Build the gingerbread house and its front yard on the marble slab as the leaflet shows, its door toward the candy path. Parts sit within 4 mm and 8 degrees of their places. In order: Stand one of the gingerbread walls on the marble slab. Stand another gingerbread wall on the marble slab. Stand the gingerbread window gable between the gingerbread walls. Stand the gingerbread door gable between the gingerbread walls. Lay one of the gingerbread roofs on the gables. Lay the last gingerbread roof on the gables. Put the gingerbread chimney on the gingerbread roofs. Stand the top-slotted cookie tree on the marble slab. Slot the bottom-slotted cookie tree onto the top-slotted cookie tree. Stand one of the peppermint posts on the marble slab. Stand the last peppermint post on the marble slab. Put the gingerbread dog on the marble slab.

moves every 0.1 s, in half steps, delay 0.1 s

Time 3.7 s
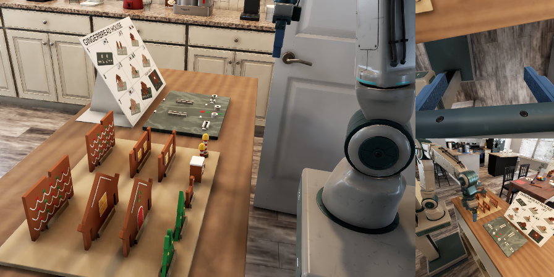C528 R551560501500600500524500597110e566482417

hold
B499500503
B497500509
B494500520
B490500531
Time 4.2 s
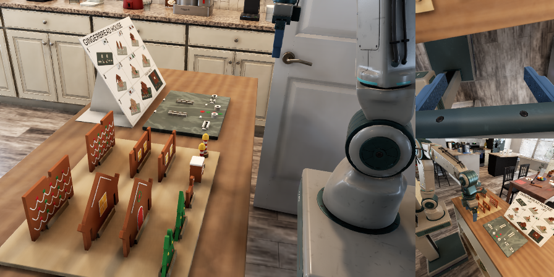C528 R549560500500600500522500597110e566482416

R498500499 B487499541
B484499550
B481499558
B478499564
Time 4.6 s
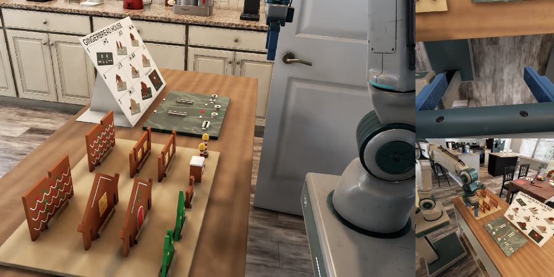C528 R542560492501600500509500600110e570482411

B476498571
B475498577
R498500499 B474498582
B473498583
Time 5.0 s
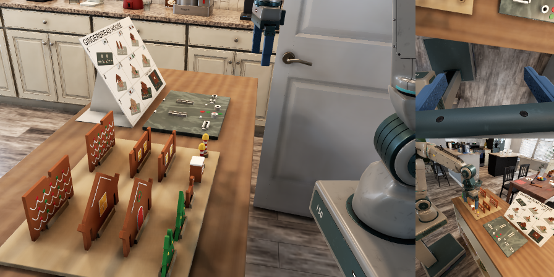C528 R534560479501600500491500600110e576482405

B472498586
B471498587
B471497587
B472498585
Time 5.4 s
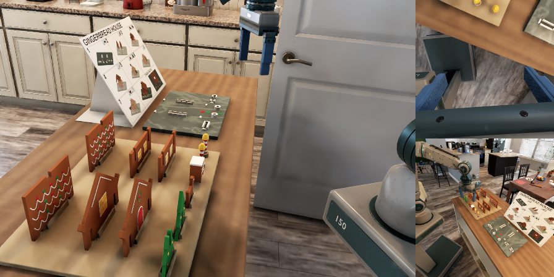C528 R528560457501600500464500593110e589482397

B473498581
B475498576
B476498573
B478498566
